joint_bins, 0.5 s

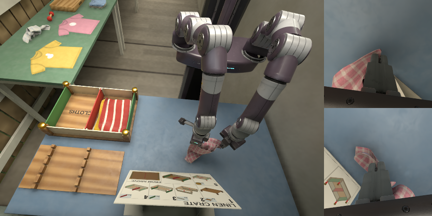R joints -14 71 -13 94 7 28 -68, 508 -66 935, -1 6 -100, -97 24 2, 2. L joints -13 51 26 75 0 28 -37, 498 85 929, 1 0 -100, 77 64 0, 2. Torso joints 851. Base. Camera 808 -234 1644, -56 -2 -83, -14 99 6

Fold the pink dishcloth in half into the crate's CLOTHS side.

122 91 131 165 104 127 138 0 129 85 134 163 127 130 64 0 128 128 128 128
